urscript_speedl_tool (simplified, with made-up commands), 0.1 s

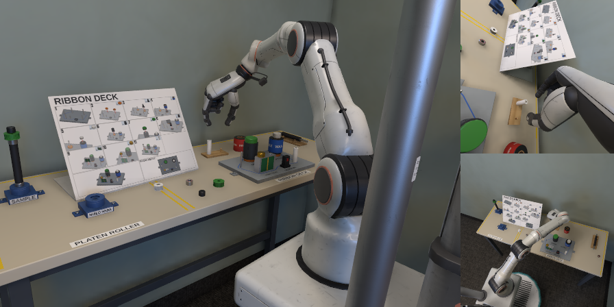R -29 307 1285, -5 96 27, -98 1 -21, 30, tips 21 31 176, 21 103 178, 9 61 105, -14 57 94, -31 55 84. Base. Camera 450, 2 32 95, 100 -5 0

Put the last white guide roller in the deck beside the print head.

speedl(in_tool([-0.009, 0.086, 0.107, -0.01, 0.01, -0.04]), a=5)
rq_move(201)
set_thumb([0.000, 0.000, 0.000])
set_index([0.000, 0.000, 0.000])
set_middle([0.000, 0.000, 0.000])
set_ring([0.000, 0.000, 0.000])
set_little([0.000, 0.000, 0.000])
set_base([0.000, 0.000, 0.00])
